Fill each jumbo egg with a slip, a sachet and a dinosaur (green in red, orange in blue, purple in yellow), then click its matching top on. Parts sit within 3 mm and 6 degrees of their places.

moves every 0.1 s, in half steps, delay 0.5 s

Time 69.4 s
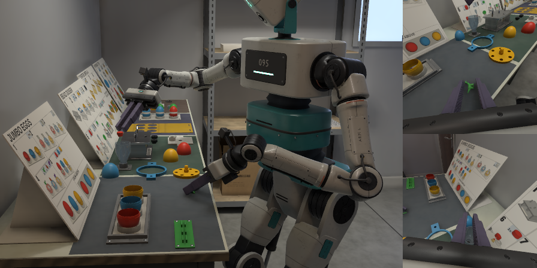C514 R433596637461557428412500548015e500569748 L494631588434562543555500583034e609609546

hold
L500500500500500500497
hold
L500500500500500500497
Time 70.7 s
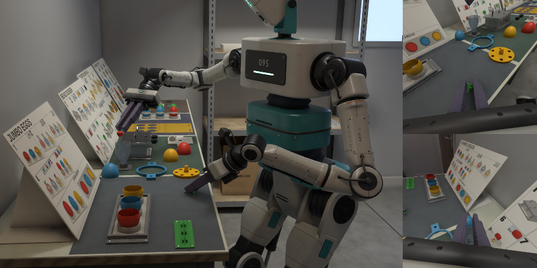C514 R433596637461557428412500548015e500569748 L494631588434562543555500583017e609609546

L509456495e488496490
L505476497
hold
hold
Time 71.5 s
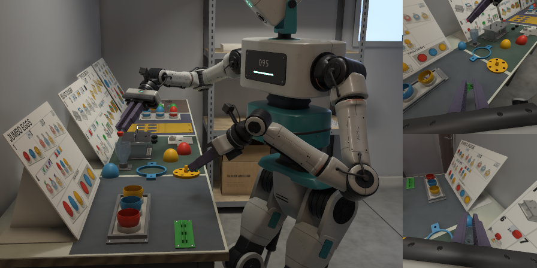C514 R433596637461557428412500548015e500569748 L496613586434562543555500583017e605607541

L450498415501494502500
L447498408501494502500
L447498408501494502500
L447498408501494502500e462484488
L446498411499492503500e457484490
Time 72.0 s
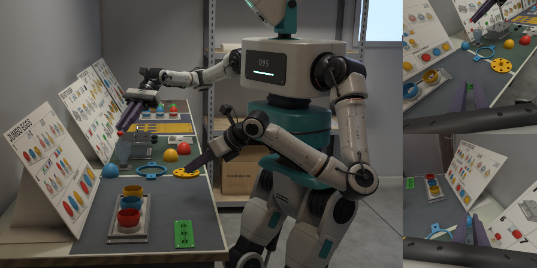C514 R433596637461557428412500548015e500569748 L493613581433561543554500584017e603606539

L446498411499492503500e455480487
L447498408501494502500e453476486
L447498408501494502500e449474488
L446500411499492503500e445470490
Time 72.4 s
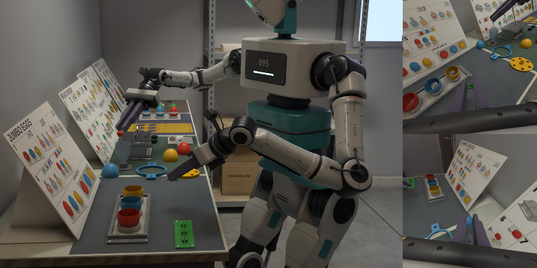C514 R433596637461557428412500548015e500569748 L481612562431560541551499586017e597602534

L449504414498492501500e447468493
L456510426498494501500
L472524454
L487534480498496501508
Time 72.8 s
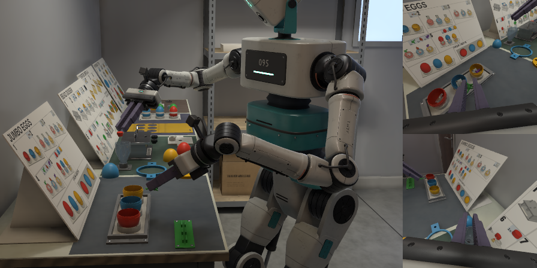C514 R433596637461557428412500548015e500569748 L469612541429558539547499588017e586597531

L496524493
L500510500500498500500
hold
L500500500
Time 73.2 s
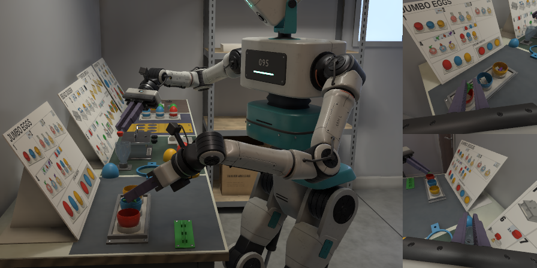C514 R433596637461557428412500548015e500568748 L458613523427557536544499590017e574590530

hold
hold
hold
R496504527500506500512 L500480500
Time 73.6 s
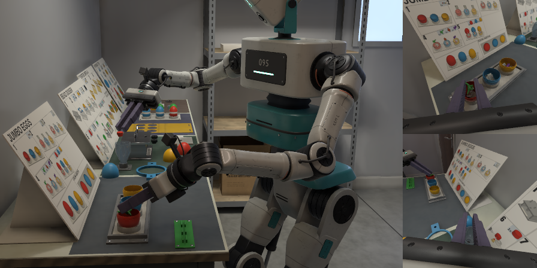C514 R433596637461557428412500548015e500568748 L456617520426557535543500591025e573590530

R491506556500516500500 L504458498
R489510580498522501500 L517444494
R484514596499528503500 L531438486
R483516607501530502500 L544436480
R484514609501530502500 L551436476
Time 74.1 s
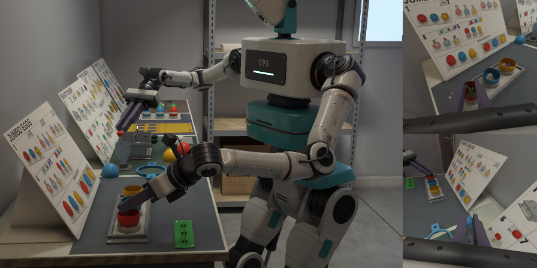C514 R433596637461557428412500548015e500568748 L456617520426557535542500591025e573590530

R483514607501532502500 L553438476
R483516607500532500500 L549442477e524486481
R483514607500530500500 L537456484
R484514609501530502500 L524470490
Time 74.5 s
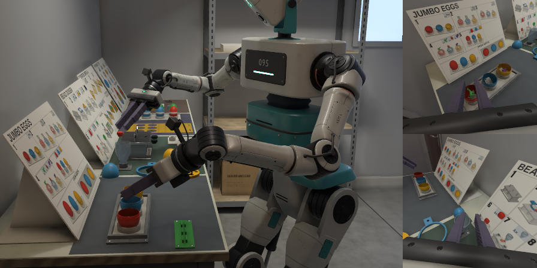C514 R431599653450556435421500561027e515576751 L460606519426557534542500591025e575587527

R484516609501532502500 L511484495
R485516608498532501500e543510492 L504496498
R485514607498530501500
R485514608501530502500
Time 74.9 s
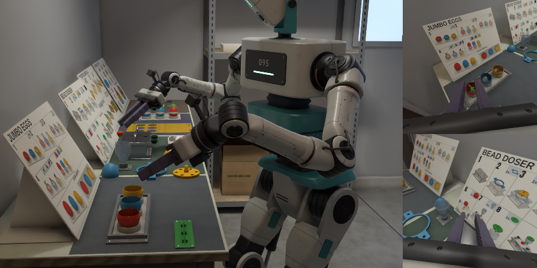C514 R427602677436556448437500577027e532584751 L471592513426557534542500591025e583584521

R487516607501530502500
R487516607500530500500
R486514610500530500500
R485514608501530502500
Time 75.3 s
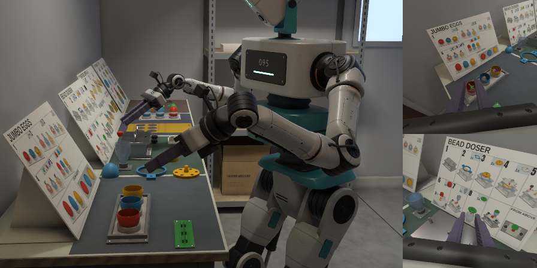C514 R424605702425555464456500590027e544587749 L474588512426557535542500591025e584583520

R476516602501530502500e488508495
R460522594500526500500
R440528571500520500500
R426532544501514502500
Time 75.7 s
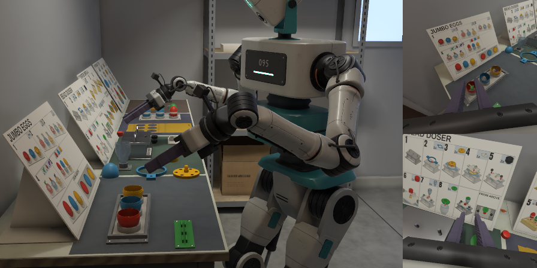C514 R421608726418554481477500597027e549590747 L474588512426557535542500591025e584583520

R432524521
R452516507
R476508501
R493502499
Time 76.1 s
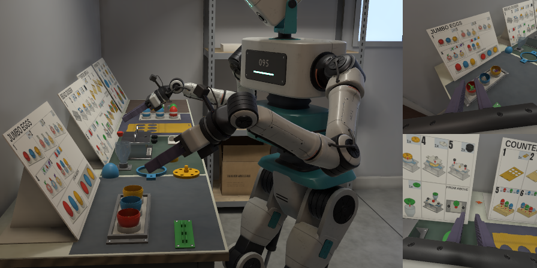C514 R415612749416554498498500600027e546591746 L474588512426557535542500591025e584582520

R499500498
hold
hold
hold
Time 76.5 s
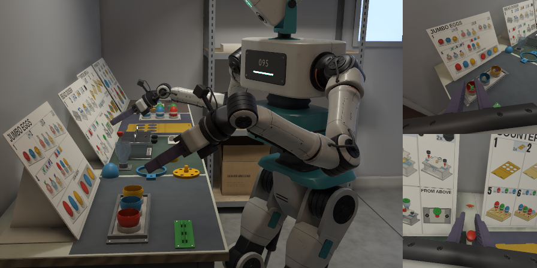C514 R402618755416553504504500600027e533592745 L474588512426557535542500591025e584583520

R476510501500500500497
R452522502
R438530502500498500500
R435530504
R437528505500498500500
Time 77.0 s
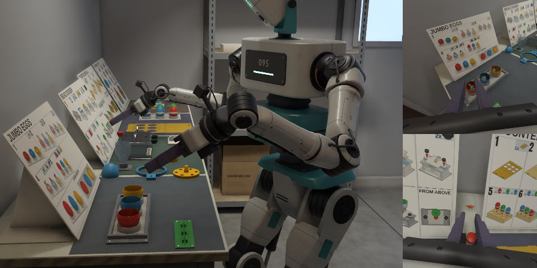C514 R401618755416553504504500600027e532592745 L474588512426557535542500591025e584583520

R445528503
R456524502
R467518501
R480512501
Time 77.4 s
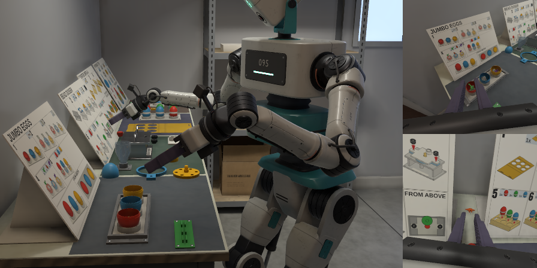C514 R390623755415553503503500600024e524591745 L474588512426557535542500591025e584583520

R491510500
hold
hold
R502500499500500500497
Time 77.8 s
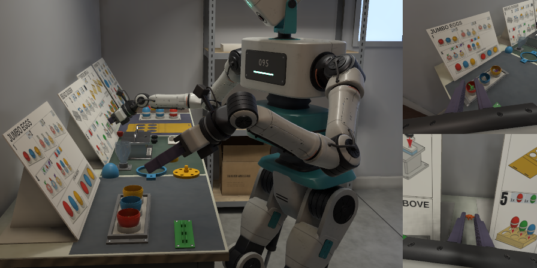C514 R379629756416553502503500600024e511588742 L474588512426557535542500591025e584583520

hold
hold
R501500502500500500497
R500500500500500500497
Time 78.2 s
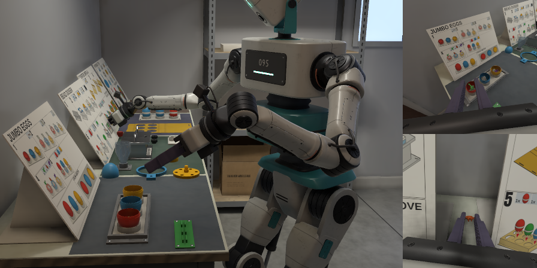C514 R377631756415553502503500600024e507588740 L474588512426557535542500591025e584583520

R500500500500500500497
R500500500500500500497
R500500500500500500497
R500500500500500500497
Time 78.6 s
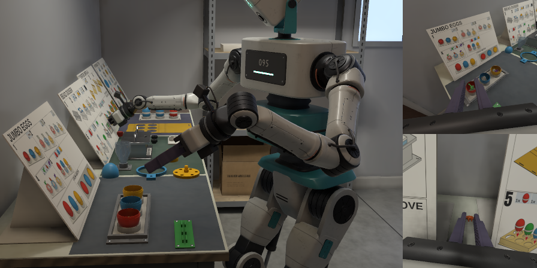C514 R377631756415553502503500600020e508588740 L474588512426557535542500591025e584583520

R500500500500500500497
R500500500500500500497
hold
R500500500500500500497
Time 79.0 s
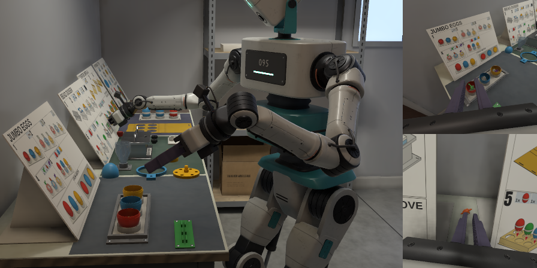C514 R377631756415553502503500600014e508588740 L474588512426557535542500591025e584583520

hold
R500498500
R500480500
R500460500
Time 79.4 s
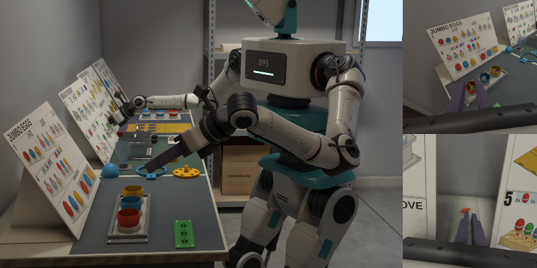C514 R377631756415553502503500600008e508588740 L474588512426557535542500591025e584583520

R504440500
R512432501
R512440501
R509458500
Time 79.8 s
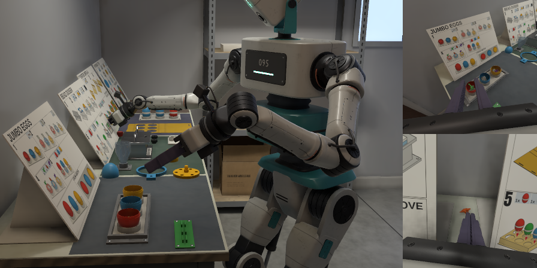C514 R377630756416553502503500600001e508588741 L474588512426557535542500591025e584583520

R504478500
R502492499
hold
hold
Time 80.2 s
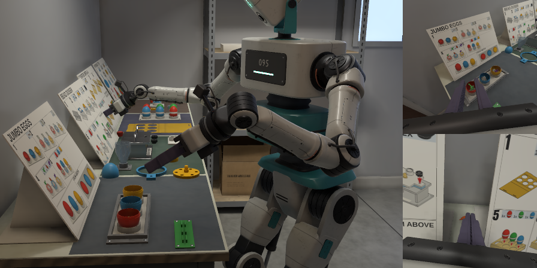C514 R379617756415553502503500600001e510584744 L474588512426557535542500591025e584583520

R497502499493504499500
R496504500483510497500
R493504499476516497500
R493506499473518496500
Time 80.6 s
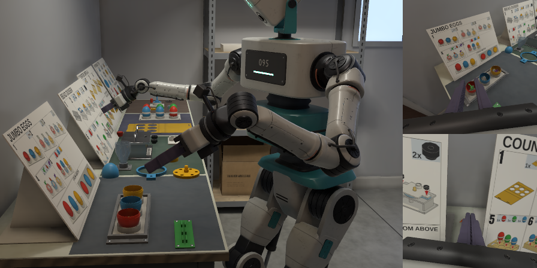C514 R380612756416553502503500600001e511583746 L474588512426557535542500591025e584583520

R494504496470518495500
R494504496469518496500
R492504497469518496500
R492506497470518495500
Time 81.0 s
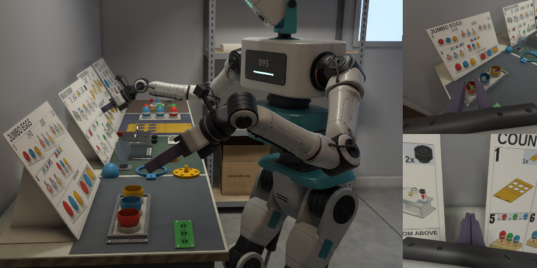C514 R379613756416555502508508599001e510583745 L474588512426557535542500591025e584583520

R492504497470520495500
R493504499470520495500
R493504499470518495500
R492504497469518496500
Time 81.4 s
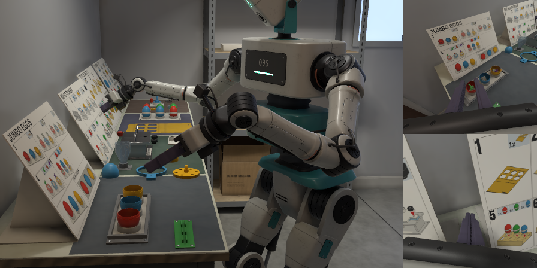C514 R377614755418558501522530593001e507584743 L474588512426557535542500591025e584583520

R492504497469520496500
R492504497470520495500
R492504497471518497500
R492504497471518497500
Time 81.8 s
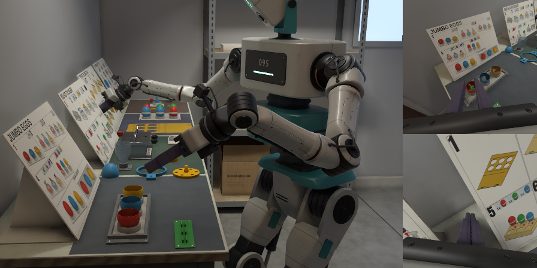C514 R376615755421561499537549579001e502584740 L474588512426557535542500591025e584583520

R492504497470520495500
R492502497470520495500
R492504497470518495500
R492506497470518495500
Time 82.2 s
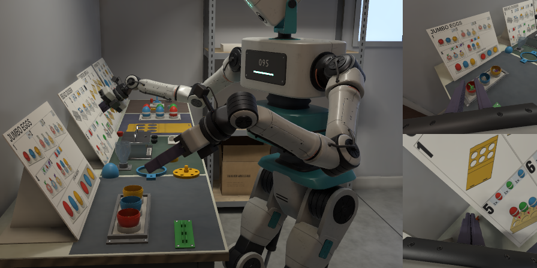C514 R374616754422563495549565559001e498584737 L474588512426557535542500591025e584583520

R489506496471518497500
R485510497471518497500
R476520497479514497500
R470528498487508497500
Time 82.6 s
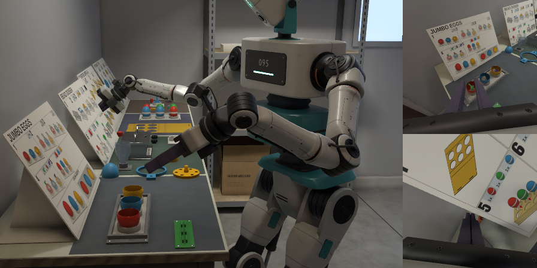C514 R372617754424564492558574535001e495583735 L474588512426557535542500591025e584583520

R470534499
R475534499
R486534498
R496530500
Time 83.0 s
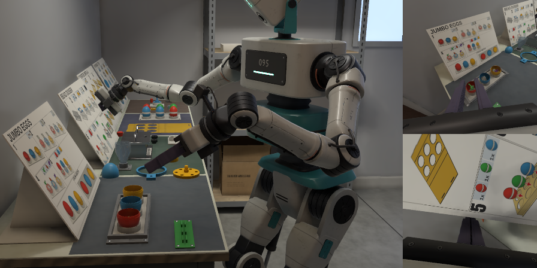C514 R369619753424564488563577510001e490581732 L474588512426557535542500591025e584583520

R506522504
R517512503
R523506502
R528502502
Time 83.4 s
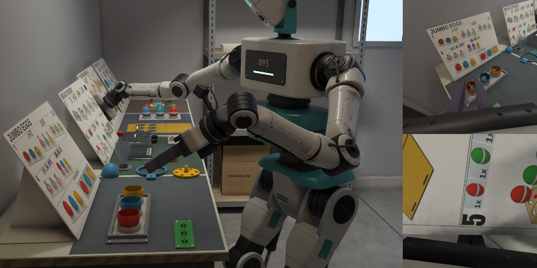C514 R363626752424564487564577506001e480573726 L474588512426557535542500591025e584583520

R530500501
R534502501499500498500e539536516
R537500502500500496500e539530514
R539500502500500496500
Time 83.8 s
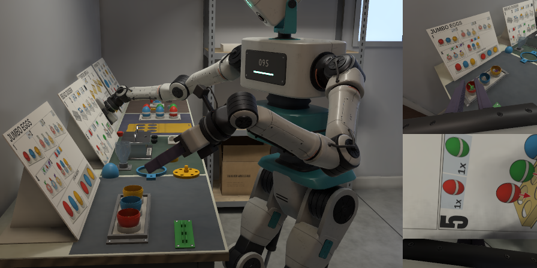C514 R365630753425565487564576506001e481574726 L474588512426557535542500591025e584583520

R539500502500500496500
R538500503499500494500
R537500502
R532502502500500496500
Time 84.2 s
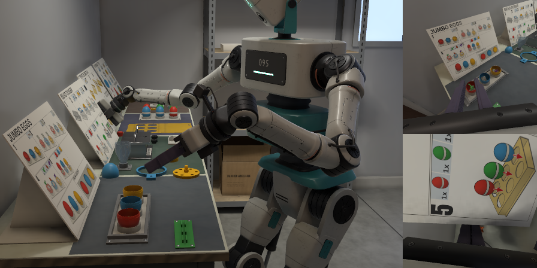C514 R372631753425565488565576506001e490583730 L474588512426557535542500591025e584583520

R519502502
hold
hold
R500500500
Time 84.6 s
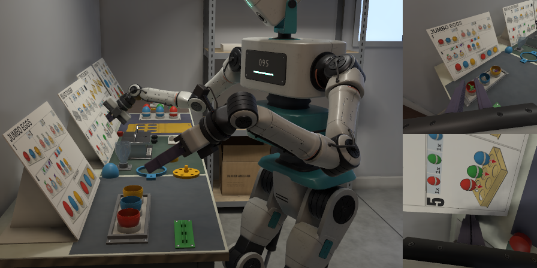C514 R381630754428568488568573505001e499588734 L474588512426557535542500591025e584583520

R500496500
R502480499503498501500
R504464500505496502500
R509464500513490503500
R513476500522482504500
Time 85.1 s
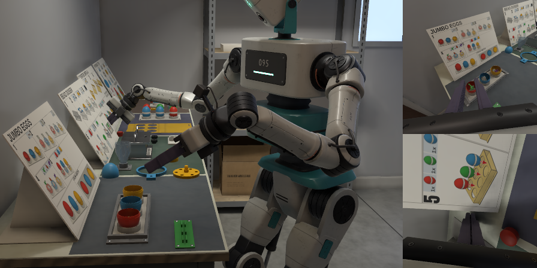C514 R384631754429569488569572506001e503589736 L474588512426557535542500591025e584583520

R516486501526478507500
R516492501526478507500
R516496501528480506500e525510505
R516496501529480508500
